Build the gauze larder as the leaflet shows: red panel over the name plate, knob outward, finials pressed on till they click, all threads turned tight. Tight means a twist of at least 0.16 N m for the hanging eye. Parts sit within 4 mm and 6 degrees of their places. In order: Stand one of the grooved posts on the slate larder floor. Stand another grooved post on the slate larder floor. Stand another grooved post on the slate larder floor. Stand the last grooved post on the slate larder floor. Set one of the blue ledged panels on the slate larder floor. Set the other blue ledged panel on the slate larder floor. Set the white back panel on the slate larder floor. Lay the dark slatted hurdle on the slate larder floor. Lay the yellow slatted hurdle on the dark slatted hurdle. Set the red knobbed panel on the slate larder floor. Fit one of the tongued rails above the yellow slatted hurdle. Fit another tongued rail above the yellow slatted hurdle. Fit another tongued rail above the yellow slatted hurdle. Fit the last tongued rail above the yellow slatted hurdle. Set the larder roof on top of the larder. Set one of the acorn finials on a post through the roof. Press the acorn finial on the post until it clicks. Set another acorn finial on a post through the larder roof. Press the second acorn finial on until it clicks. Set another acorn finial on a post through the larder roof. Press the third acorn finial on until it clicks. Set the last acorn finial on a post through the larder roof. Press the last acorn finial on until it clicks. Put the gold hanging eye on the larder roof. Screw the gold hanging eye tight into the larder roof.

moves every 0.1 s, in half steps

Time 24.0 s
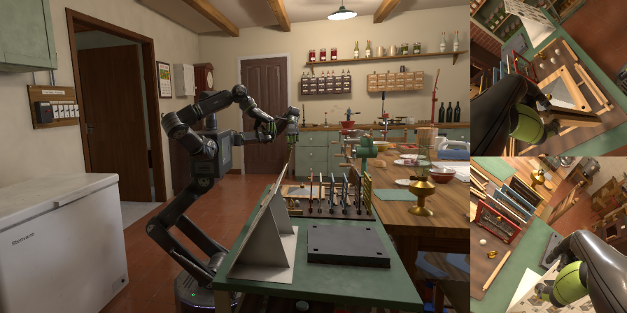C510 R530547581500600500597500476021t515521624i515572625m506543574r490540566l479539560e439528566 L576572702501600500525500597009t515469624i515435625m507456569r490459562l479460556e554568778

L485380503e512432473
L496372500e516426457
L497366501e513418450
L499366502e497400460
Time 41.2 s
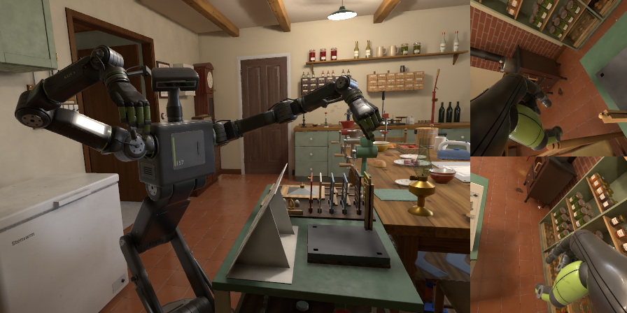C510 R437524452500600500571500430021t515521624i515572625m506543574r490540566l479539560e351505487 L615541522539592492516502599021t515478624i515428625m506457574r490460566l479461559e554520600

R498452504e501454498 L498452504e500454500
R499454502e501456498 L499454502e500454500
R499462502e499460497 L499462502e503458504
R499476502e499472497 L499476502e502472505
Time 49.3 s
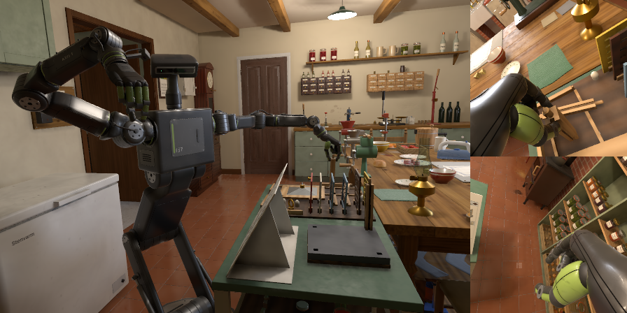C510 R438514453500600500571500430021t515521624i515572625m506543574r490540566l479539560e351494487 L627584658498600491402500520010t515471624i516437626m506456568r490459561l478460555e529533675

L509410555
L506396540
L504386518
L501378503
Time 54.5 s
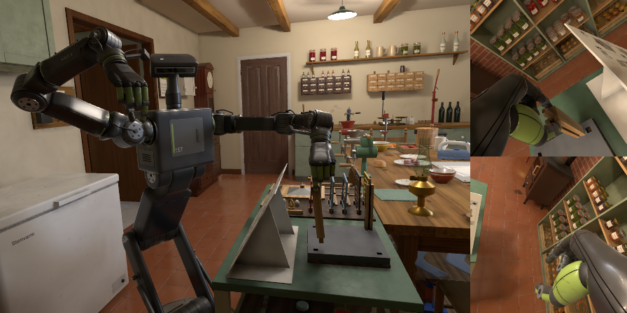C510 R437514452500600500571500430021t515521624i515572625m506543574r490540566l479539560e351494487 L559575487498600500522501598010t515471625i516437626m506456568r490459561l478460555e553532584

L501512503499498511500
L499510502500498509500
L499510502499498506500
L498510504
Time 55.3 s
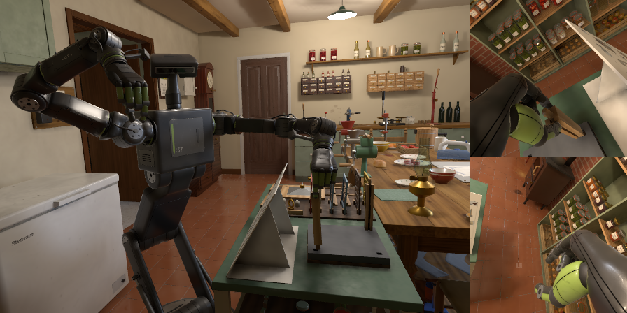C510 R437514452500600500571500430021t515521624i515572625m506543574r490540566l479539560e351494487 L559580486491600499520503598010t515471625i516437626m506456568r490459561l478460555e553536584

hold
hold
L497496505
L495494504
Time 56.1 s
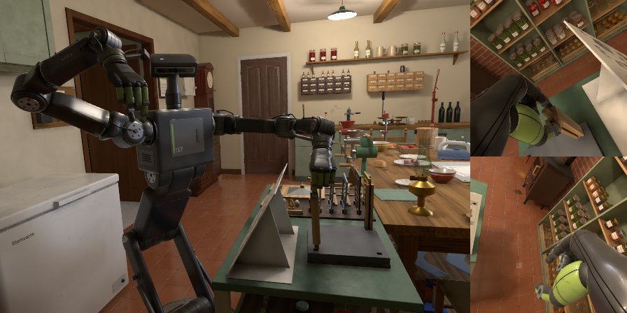C510 R437514452500600500571500430021t515521624i515572625m506543574r490540566l479539560e351494487 L558579487491600499520503598010t515471625i516437626m506456568r490459561l478460555e553536584

hold
L498496504
hold
hold
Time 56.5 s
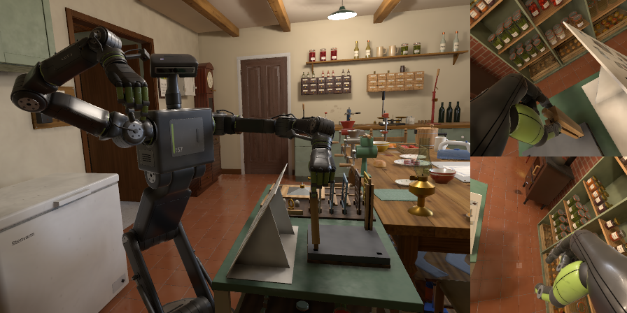C510 R437514452500600500571500430021t515521624i515572625m506543574r490540566l479539560e351494487 L558579487491600499520503598010t515471625i516437626m506456568r490459561l478460555e553536584

L501502503
L501508503
L500512504
L500510504
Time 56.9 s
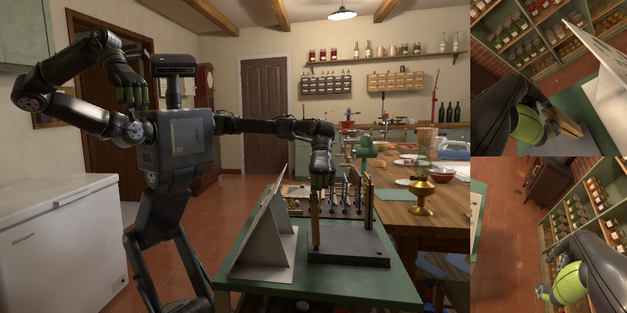C510 R437514452500600500571500430021t515521624i515572625m506543574r490540566l479539560e351494487 L558581487491600499520503598010t515471625i516437626m506456568r490459561l478460555e553537584

L500506504
hold
L501504503
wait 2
L500498504
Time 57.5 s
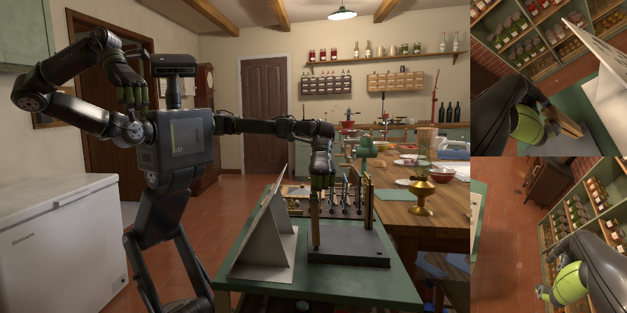C510 R437514452500600500571500430021t515521624i515572625m506543574r490540566l479539560e351494487 L558581487491600499520503598010t515471625i516437626m506456568r490459561l478460555e553537584

L497496505
L498494504
hold
L498494504
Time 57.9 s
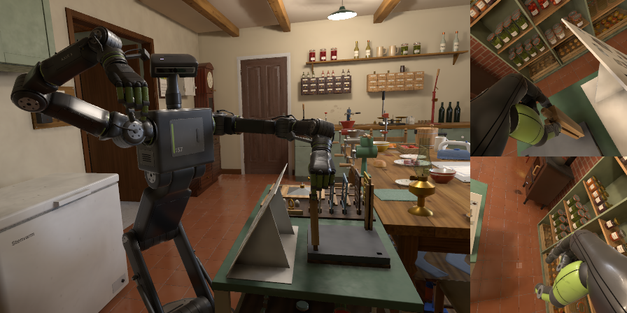C510 R437514452500600500571500430021t515521624i515572625m506543574r490540566l479539560e351494487 L558581487491600499520503598010t515471625i516437626m506456568r490459561l478460555e553537585

L498492504
hold
hold
hold
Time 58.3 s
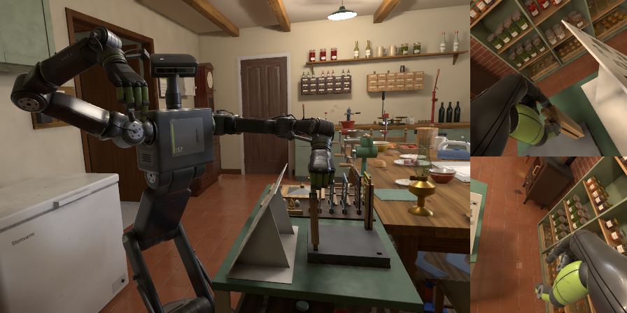C510 R437514452500600500571500430021t515521624i515572625m506543574r490540566l479539560e351494487 L557580487491600499520503598010t515471625i516437626m506456568r490459561l478460555e553537585

hold
hold
L499496502
L500496500
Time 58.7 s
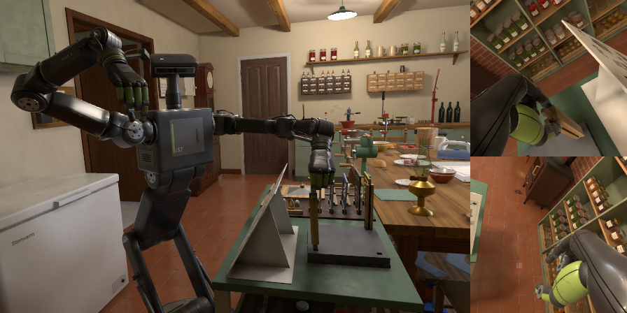C510 R437514452500600500571500430021t515521624i515572625m506543574r490540566l479539560e351494487 L557580487491600499520503598010t515471625i516437626m506456568r490459561l478460555e553537585

hold
hold
hold
L502496501
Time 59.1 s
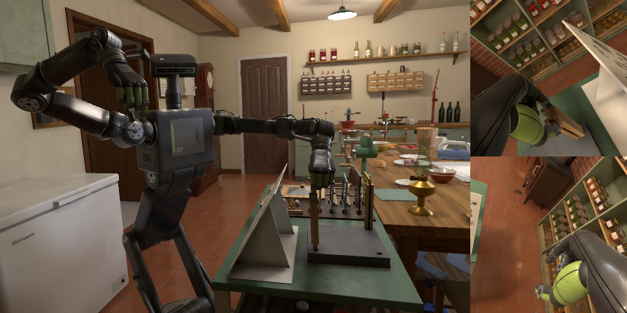C510 R437514452500600500571500430021t515521624i515572625m506543574r490540566l479539560e351494487 L557580487491600499520503598010t515471625i516437626m506456568r490459561l478460555e553537584

hold
hold
L500498504
hold
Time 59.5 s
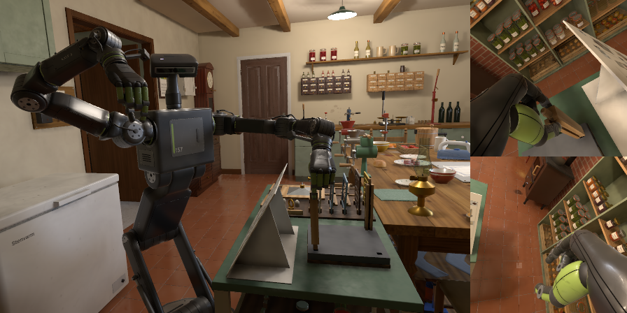C510 R437514452500600500571500430021t515521624i515572625m506543574r490540566l479539560e351494487 L558580486491600499520503598010t515471625i516437626m506456568r490459561l478460555e553537584

hold
hold
L501502503
L503508504
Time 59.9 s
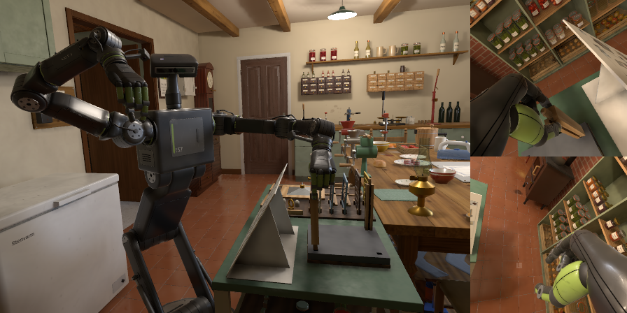C510 R437514452500600500571500430021t515521624i515572625m506543574r490540566l479539560e351494487 L558581486491600499520503598010t515471625i516437626m506456568r490459561l478460555e553537584

L501510503
L501508503500500500500
hold
hold
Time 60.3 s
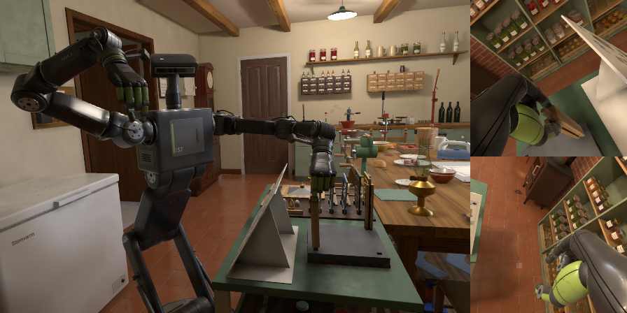C510 R437514452500600500571500430021t515521624i515572625m506543574r490540566l479539560e351494487 L558583486491600499520503598010t515471625i516437626m506456568r490459561l478460555e553538584

hold
L504504502
L508512502
L507516504
L503514504
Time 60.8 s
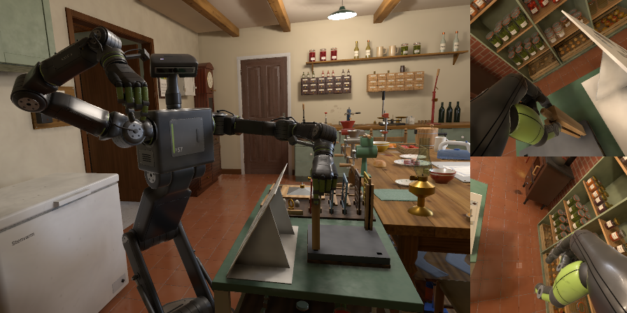C510 R437514452500600500571500430021t515521624i515572625m506543574r490540566l479539560e351494487 L559585486491600499520503598010t515471625i516437626m506456568r490459561l478460555e552539583

L499508502
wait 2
L500500504
Lt501496499i500503499
Lt500499500i500501500
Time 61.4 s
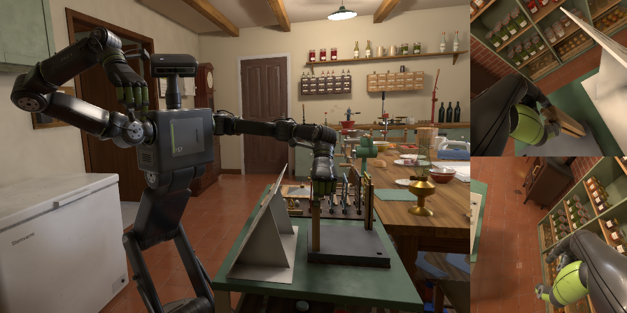C510 R437514452500600500571500430021t515521624i515572625m506543574r490540566l479539560e351494487 L559586486491600499520503598010t515472625i516436626m506456568r490459561l478460555e552540583

Lt500501500i500499500
Lt500503500i500497500
Lt500505500i500495500
Lt500512500i500488500m500500502r500500502l500500502
Lt500508500i500490500m500501503r500501503
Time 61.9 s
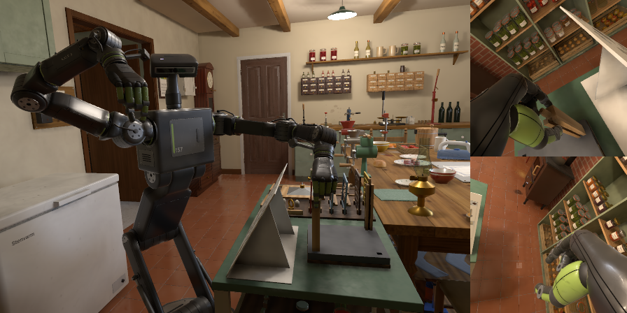C510 R437514452500600500571500430021t515521624i515572625m506543574r490540566l479539560e351494487 L559586486491600499520503598023t515480625i516428626m506456569r490459562l478460556e552540583

Lm500500505
Lr500500502l500500502
Li499500500r500500502
Lm500500501
Lm500500501l501501501
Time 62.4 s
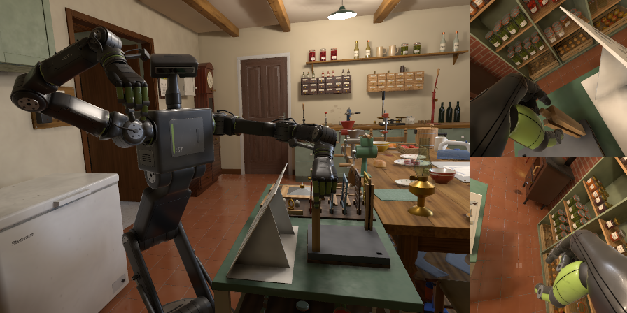C510 R437514452500600500571500430021t515521624i515572625m506543574r490540566l479539560e351494487 L559586486491600499520503598027t515482625i515424626m506457574r490460566l478461559e552540583

Lr500500501
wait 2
L501470503t500497499i501505499
L501442503t500491499i501510499m500500498r500500498l500500499e502468496
L499424502t500497500i500504500m500499500r501500500l501500500e502456496
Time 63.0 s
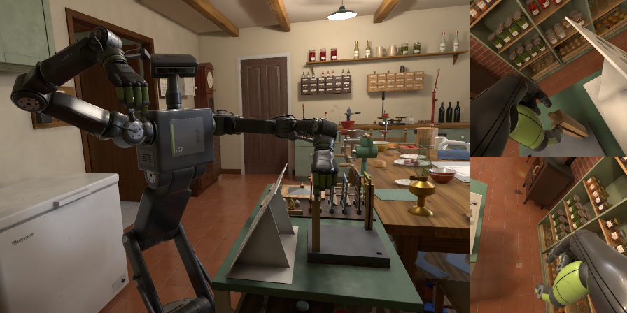C510 R437514452500600500571500430021t515521624i515572625m506543574r490540566l479539560e351494487 L559579486491600499520503598019t515477624i516431625m506457573r490460565l478461559e553537583

L498422504t500492499i500508499m500500498r500500498l500500499
L500428504t500502500i500497500m500500501r500500501l500500501
L498442504i500497500
L499468502
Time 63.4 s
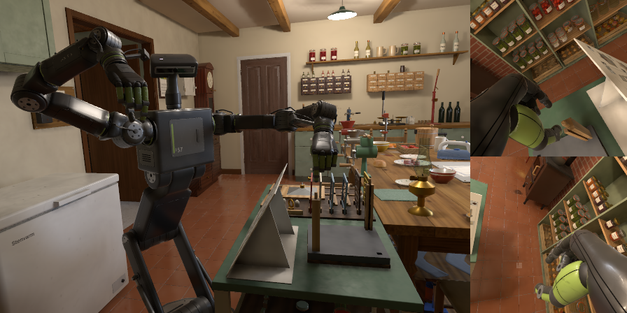C510 R437514452500600500571500430021t515521624i515572625m506543574r490540566l479539560e351494487 L559565486491600499520503598020t515477624i516429625m506457574r490460566l478461560e553530583

Lm500500501
hold
L500498504
B500500501
B496498510
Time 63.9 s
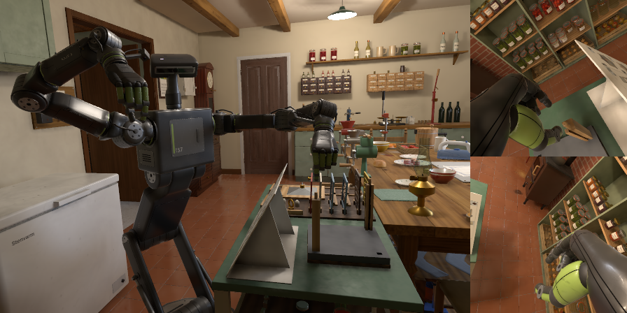C510 R437514452500600500571500430021t515521624i515572625m506543574r490540566l479539560e351494487 L559565486491600499520503598021t515478624i515428625m506457574r490460566l478461560e552529582

B489495527
B483491545
B479488557
B477486561
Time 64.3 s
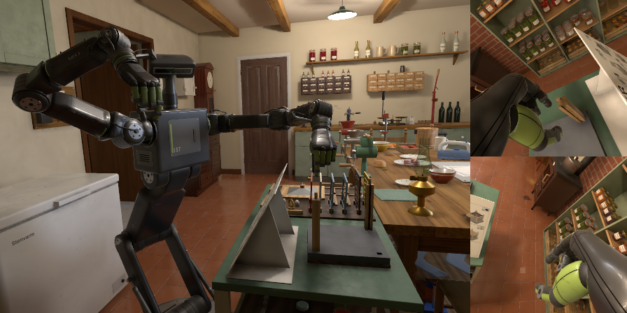C510 R444514454500600500578500437021t515521624i515572625m506543574r490540566l479539560e355495480 L563565500491600498511503599021t515478624i515428625m506457574r490460566l478461560e545529599

B477487559
B481490549
B487493534
B495497514
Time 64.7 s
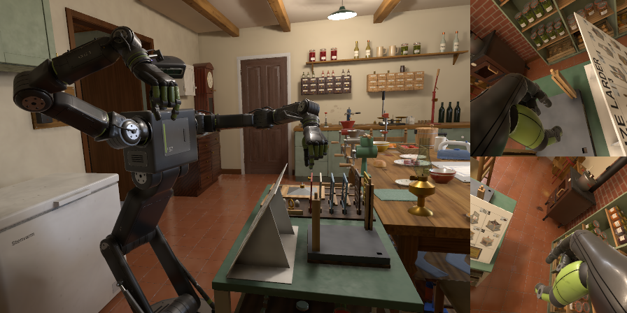C510 R454514460501600500587500450021t515521624i515572625m506543574r490540566l479539560e363494472 L563565524492600497495503600021t515478624i515428625m506457574r490460566l478461560e532529616

hold
hold
L499508531500494500500 B499500501
L491514563500488500500
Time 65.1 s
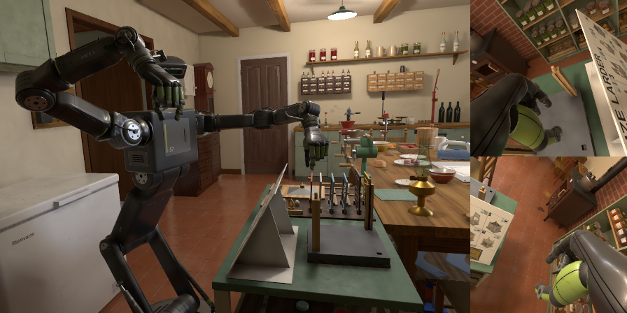C510 R456514460500600500587500451021t515521624i515572625m506543574r490540566l479539560e363494472 L564566526492600497493503600021t515478624i515428625m506457574r490460566l478461560e532530619

L490522596500480500500
L490528612500476500500
L494538622500474500500e483512622
L494540622500476500500e471506623
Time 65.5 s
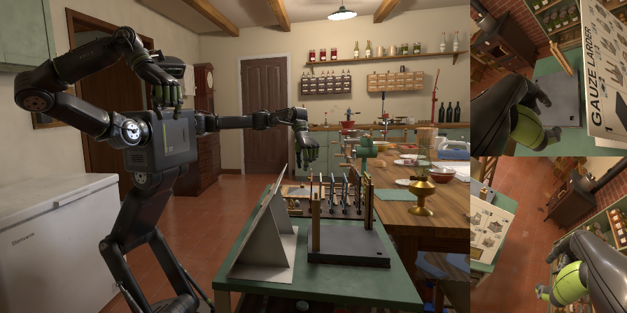C510 R455514461501600500587499451022t515521624i515572625m506543574r490540566l479539560e363494472 L562571547493600495478503597021t515478624i515428625m506457574r490460566l478461560e530533645

L493538623502474501500
L490536626502474501500
L488534625500474500500
L491538624502474501500
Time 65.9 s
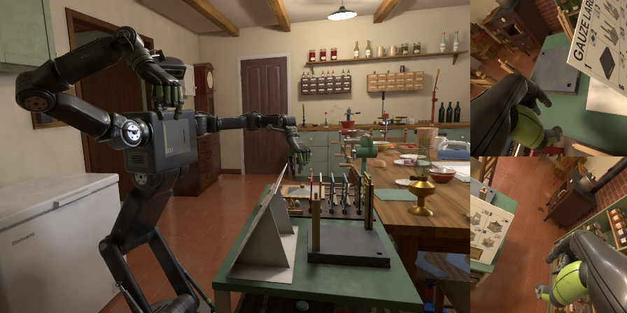C510 R455514461500600500587500451021t515521624i515572625m506543574r490540566l479539560e363495472 L561581577494600494457503590021t515478624i515428625m506457574r490460566l478461560e520534670

L492538622502474501500
L492538622502474501500
L491538624502474501500
L492536622503474499500
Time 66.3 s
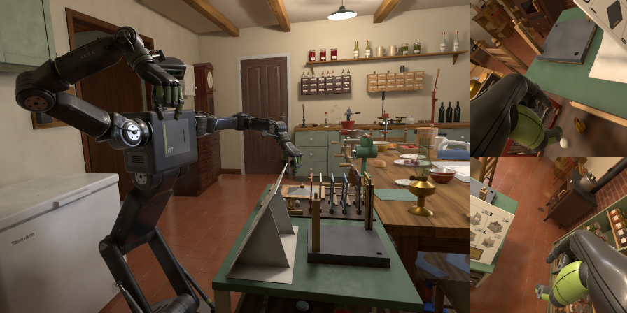C510 R455514461500600500587500451021t515521624i515572625m506543574r490540566l479539560e363494472 L559589603495600494440502580021t515478624i515428625m506457574r490460566l478461560e504534688

L492536622503474499500
L491536624502474501500
L491538624500474500500
L492538622500474500500
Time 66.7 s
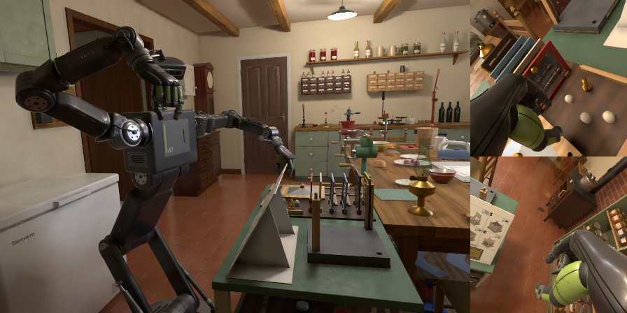C510 R455514461500600500587500451021t515521624i515572625m506543574r490540566l479539560e363494472 L558598630496600494426501567021t515478624i515428625m506457574r490460566l478461560e488531699

L492538622502474501500
L492536622502474501500
L492536622502474501500e456490515
L493538621502474501500e459494512
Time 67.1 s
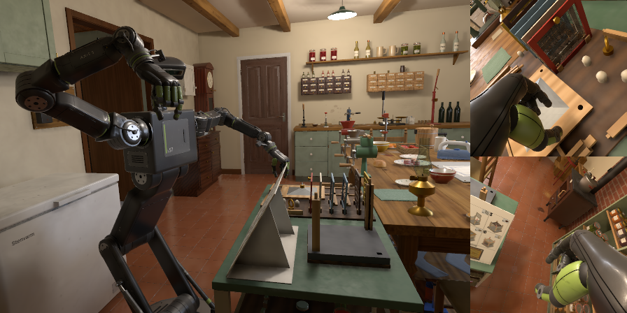C510 R455514461500600500587500451021t515521624i515572625m506543574r490540566l479539560e363494472 L556606656497600494414500552021t515478624i515428625m506457574r490460566l478461560e476527703

L494538622501474498500e468502510
L492538622503474499500
L493532612502476501500
L493532603502478501500
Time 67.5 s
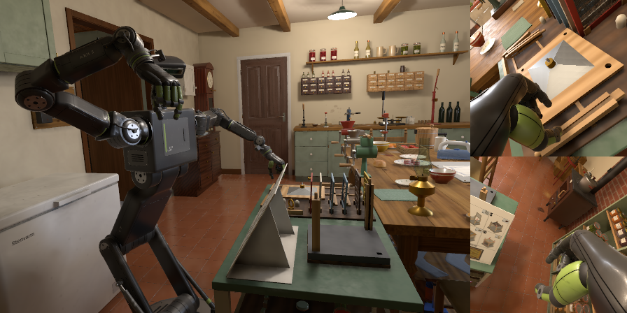C510 R455514461500600500587500451021t515521624i515572625m506543574r490540566l479539560e363494471 L555614682498600494406500535021t515478624i515428625m506457574r490460566l478461560e470528705

L495524581500482500500
L495516556500486500500
L498508529
L501502507503498499500
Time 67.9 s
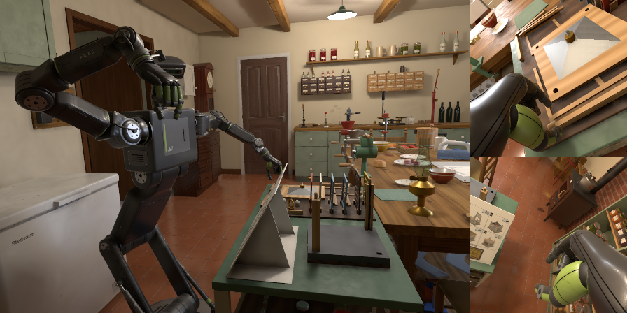C510 R455514462500600500587500451021t515521624i515572625m506543574r490540566l479539560e363494471 L554618695498600494403500525021t515478624i515428625m506457574r490460566l478461560e468531705

hold
hold
hold
hold
L499498497
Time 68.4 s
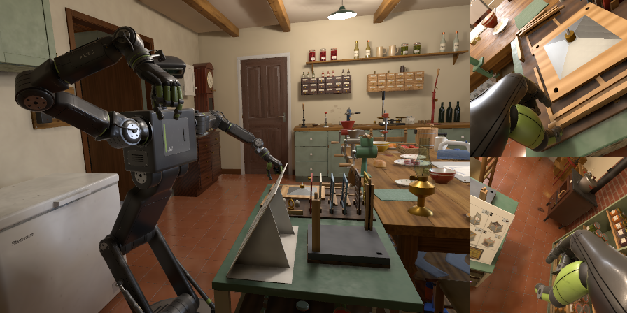C510 R455514461500600500587500451021t515521624i515572625m506543574r490540566l479539560e363494471 L554618695499600495403500525021t515478624i515428625m506457574r490460566l478461560e468530705

L501498494
hold
hold
hold
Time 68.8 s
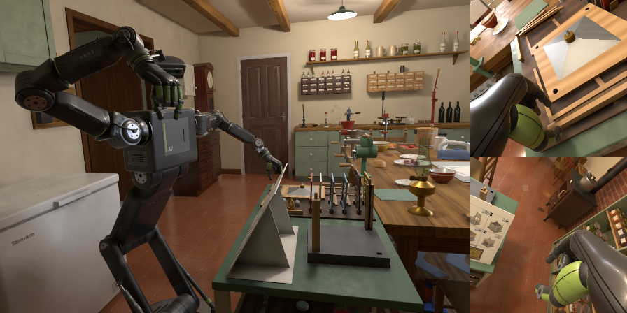C510 R455514461500600500587500451021t515521624i515572625m506543574r490540566l479539560e363494471 L554618694499600495403500525021t515478624i515428625m506457574r490460566l478461560e469530705

L500518500
L500540500498502499500
L501546498
L501538498
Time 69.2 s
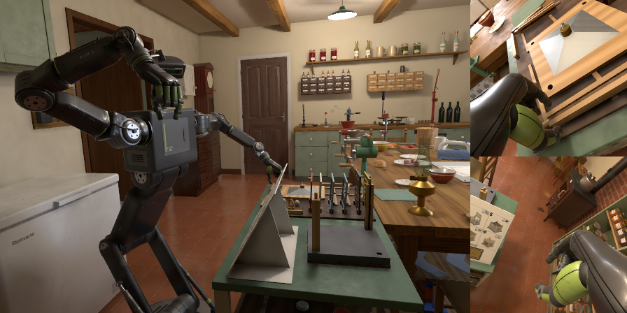C510 R455514461500600500587500451021t515521624i515572625m506543574r490540566l479539560e363494471 L554624694499600494403500526021t515478624i515428625m506457574r490460566l478461560e471534705

L500522500
hold
hold
hold
Lt500496500i500504500
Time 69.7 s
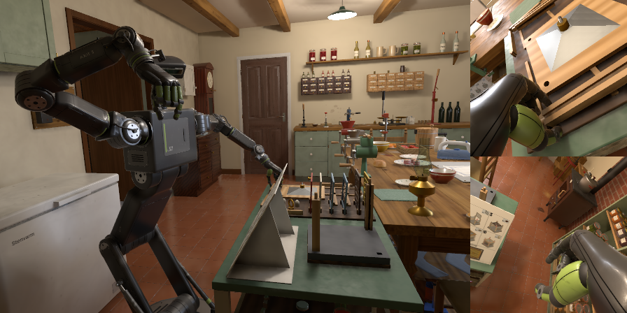C510 R455514461500600500587500451021t515521624i515572625m506543574r490540566l479539560e363494471 L555628695499600494403501526021t515478624i515428625m506457574r490460566l478461560e472536704

hold
Li500504500
Lt500497500i500504500
Lt500497500i500504500
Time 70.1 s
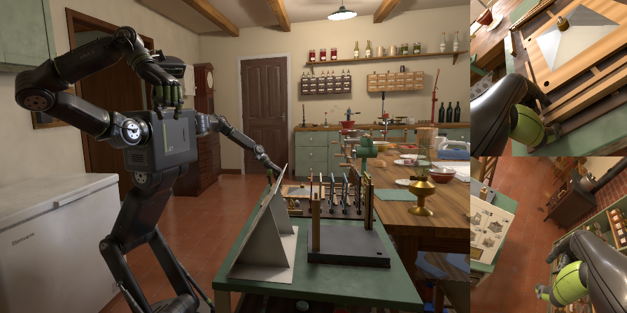C510 R455514461500600500587500451021t515521624i515572625m506543574r490540566l479539560e363494471 L555628695499600494403501526015t515474624i516433625m506457574r490460566l478461560e472536704

Li500504500
Lt500497500i500504500
Li500505500
Lt500501500i500501499
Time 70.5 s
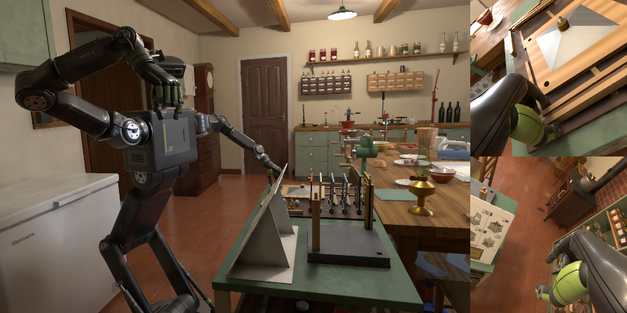C510 R455514461500600500587500451021t515521624i515572625m506543574r490540566l479539560e363494471 L555628695499600494403501526011t515472624i516436626m506457574r490460566l478461560e472536704

Lt500497499i500504498m500500498r500500499l501500499
Li500503499m500500497r500500497l501500497
Lt500495499
Li500503500m500500497r500500497
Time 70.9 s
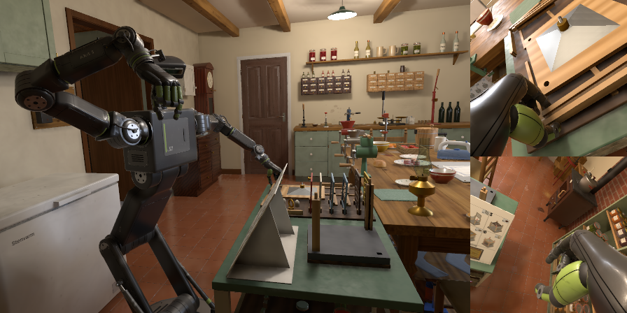C510 R455514461500600500587500451021t515521624i515572625m506543574r490540566l479539560e363494471 L555628695499600494403501526010t515472624i515437625m506456572r490460563l479461557e472536704

Lm500500497r500499498l500499498
Lt500497500m500500497r500499498
L499488497
L498472495
